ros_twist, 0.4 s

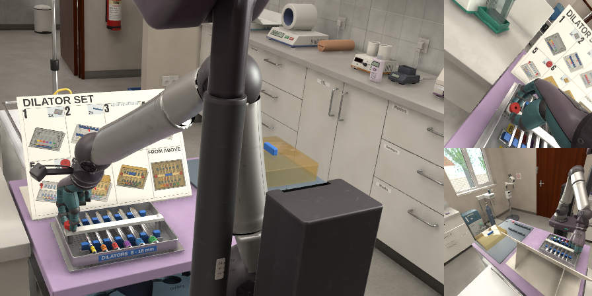R 460 215 60, 0 1 -100, 100 5 0, 19, tips 15 28 124, 23 62 125, 6 61 125, -10 43 56, -22 42 51. Base. Camera -612 480 679, 80 -47 -36, -48 -87 8

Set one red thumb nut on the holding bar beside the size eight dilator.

twist: {linear: {x: -0.013, y: 0.005, z: -0.007}, angular: {x: 0.00, y: 0.00, z: -1.81}}
gripper: {position: 0.003}
thumb: {thumb_x: 0.000, thumb_y: 0.000, thumb_z: 0.000}
index: {index_x: 0.000, index_y: 0.000, index_z: 0.000}
middle: {middle_x: 0.000, middle_y: 0.000, middle_z: 0.000}
ring: {ring_x: 0.000, ring_y: 0.000, ring_z: 0.000}
little: {little_x: 0.000, little_y: 0.000, little_z: 0.000}
cmd_vel: {linear: {x: 0.000, y: 0.000}, angular: {z: 0.000}}
